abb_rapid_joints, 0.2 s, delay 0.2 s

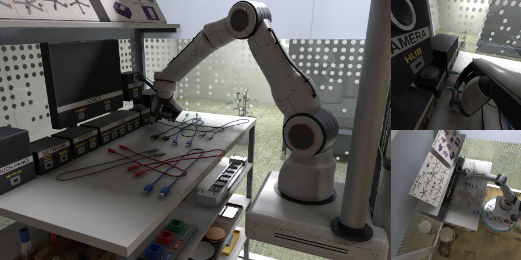R joints 17 29 96 -72 38 124, 740 -304 16, 50 -2 -87, -4 -100 0, 0, tips 25 52 154, 26 77 156, 10 64 89, -14 60 80, -31 59 72. Torso joints 442. Base. Camera 2 884 415, 39 -87 -30, -91 -41 -1
MoveAbsJ [17.1,29.2,96.5,-72.2,38.0,123.9], vmax, fine, tool0;
g_MoveTo 0.0;
Set_thumb [24.6,52.1,154.2];
Set_index [26.4,77.5,156.3];
Set_middle [9.6,63.6,89.1];
Set_ring [-14.0,59.8,79.7];
Set_little [-31.0,59.4,72.2];
Set_torso [442.0];
Set_base [0.0,0.0,0.0];

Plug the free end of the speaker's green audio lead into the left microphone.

MoveAbsJ [16.9,30.5,93.6,-68.7,40.8,116.4], vmax, fine, tool0;
g_MoveTo 0.6;
Set_thumb [25.6,57.6,151.2];
Set_index [27.2,72.0,153.3];
Set_middle [9.6,63.2,89.4];
Set_ring [-14.3,61.3,78.4];
Set_little [-30.3,59.0,72.4];
